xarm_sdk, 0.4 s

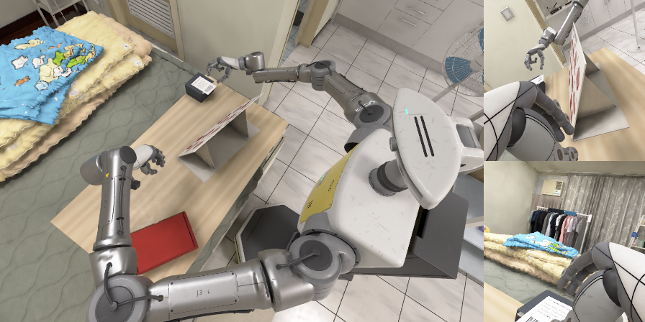R 799 -373 253, 35 53 -77, 85 17 50, 43, tips 14 21 134, 26 81 135, 7 80 135, -11 43 71. L 643 194 348, -11 -8 -99, -14 99 -7, 16, tips 16 -35 134, 25 -67 135, 6 -67 135, -12 -67 131. Base. Camera 271 349 1140, 15 -41 -90, -83 -54 11
right.set_servo_cartesian([798.8, -373.5, 252.8, 147.1, -23.3, 115.6])
right.set_gripper_position(355)
right.move_thumb(13.7, 21.1, 133.9)
right.move_index(25.6, 80.7, 135.2)
right.move_middle(6.7, 80.4, 135.5)
right.move_ring(-10.6, 43.0, 71.3)
left.set_servo_cartesian([642.9, 193.8, 348.0, -176.1, -6.9, -172.5])
left.set_gripper_position(130)
left.move_thumb(16.0, -34.7, 134.0)
left.move_index(24.7, -66.8, 135.1)
left.move_middle(6.2, -66.8, 135.1)
left.move_ring(-11.6, -67.5, 131.3)
base.move(0.0, 0.0, 0.0)

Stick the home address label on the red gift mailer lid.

right.set_servo_cartesian([798.2, -351.8, 223.1, 147.2, -23.3, 115.6])
right.move_thumb(13.6, 21.1, 133.9)
right.move_index(25.6, 80.5, 134.9)
right.move_middle(6.7, 81.0, 135.5)
left.set_servo_cartesian([643.3, 193.7, 347.6, -176.1, -6.9, -172.5])
left.set_gripper_position(134)
left.move_thumb(15.6, -34.7, 133.9)
left.move_ring(-11.6, -68.1, 131.1)
base.move(0.0, 0.1, 0.0)
